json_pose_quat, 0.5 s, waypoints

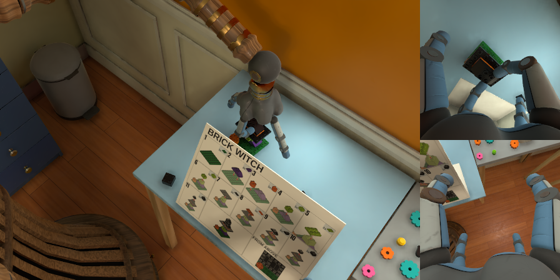R 645 -417 236, 49 9 -87, -36 -89 -29, 195, tips 0 -110 179, 109 0 179, 0 109 179, -109 0 179. L 732 182 91, 0 0 -100, 89 46 0, 26, tips 0 23 162, 115 0 177, 0 -22 162, -125 0 173. Base. Camera 460 -470 1198, 10 50 -86, 97 -22 -2
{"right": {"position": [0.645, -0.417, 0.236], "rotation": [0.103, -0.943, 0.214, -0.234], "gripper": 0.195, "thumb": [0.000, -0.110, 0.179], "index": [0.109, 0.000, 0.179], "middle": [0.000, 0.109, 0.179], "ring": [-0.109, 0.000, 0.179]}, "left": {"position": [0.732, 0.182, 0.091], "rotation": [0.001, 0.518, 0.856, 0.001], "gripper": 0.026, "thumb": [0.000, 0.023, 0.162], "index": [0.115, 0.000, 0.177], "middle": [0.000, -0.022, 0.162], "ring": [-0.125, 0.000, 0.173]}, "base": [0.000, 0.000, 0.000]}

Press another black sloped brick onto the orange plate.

{"left": {"position": [0.732, 0.182, 0.090], "gripper": 0.043, "thumb": [0.000, 0.033, 0.163], "index": [0.129, 0.000, 0.170], "middle": [0.000, -0.032, 0.162], "ring": [-0.133, 0.000, 0.168]}}
